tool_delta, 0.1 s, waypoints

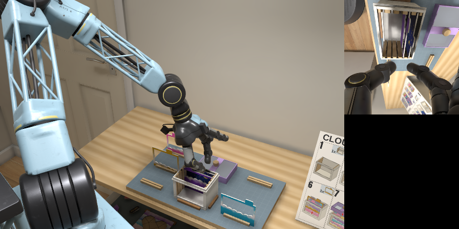R 68 788 973, 34 94 -8, 49 -11 86, 21, tips 0 -23 176, 30 119 162, 0 21 178, -30 119 162. Base. Camera 1767, -2 53 85, 100 4 0

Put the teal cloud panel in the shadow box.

R468491511500501500499i500504496m500500500r500504496 B500500500
